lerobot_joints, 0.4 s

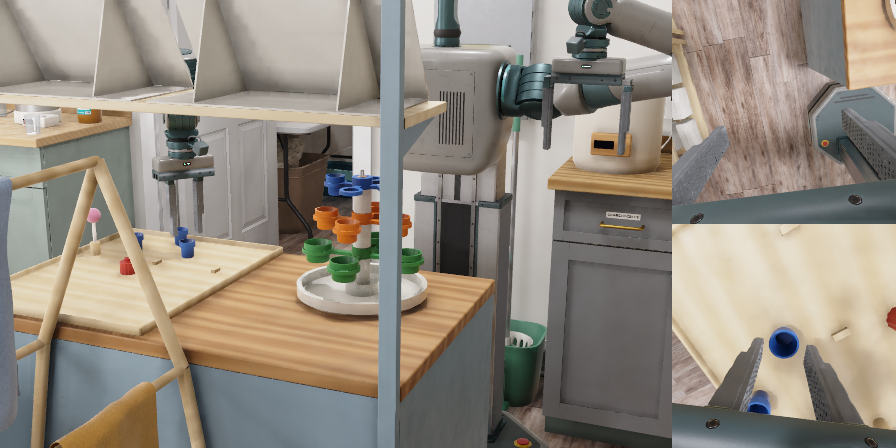R joints 104 69 -113 109 -88 79 -15, 532 -445 72, 0 0 -100, 81 -59 0, 46. L joints 123 72 -94 121 -66 108 -127, 427 400 304, 0 0 -100, 0 -100 0, 128. Torso joints 725. Base. Camera 2226 708 618, -88 -41 -26, -42 91 0
{"right_j1.pos": 104.2, "right_j2.pos": 68.9, "right_j3.pos": -112.6, "right_j4.pos": 109.1, "right_j5.pos": -88.4, "right_j6.pos": 79.2, "right_j7.pos": -14.8, "right_grip.pos": 36, "left_j1.pos": 123.0, "left_j2.pos": 71.6, "left_j3.pos": -93.6, "left_j4.pos": 121.4, "left_j5.pos": -66.0, "left_j6.pos": 107.7, "left_j7.pos": -126.7, "left_grip.pos": 100, "t1.pos": 724.5, "forward.pos": 0.0, "left.pos": 0.0, "turn_left.pos": 0.0}

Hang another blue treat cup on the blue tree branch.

{"right_j1.pos": 104.2, "right_j2.pos": 68.8, "right_j3.pos": -112.6, "right_j4.pos": 109.4, "right_j5.pos": -88.5, "right_j6.pos": 79.3, "right_j7.pos": -14.4, "right_grip.pos": 36, "left_j1.pos": 123.0, "left_j2.pos": 71.6, "left_j3.pos": -93.6, "left_j4.pos": 121.4, "left_j5.pos": -66.0, "left_j6.pos": 107.7, "left_j7.pos": -126.6, "left_grip.pos": 100, "t1.pos": 724.5, "forward.pos": 0.1, "left.pos": 0.0, "turn_left.pos": 0.0}
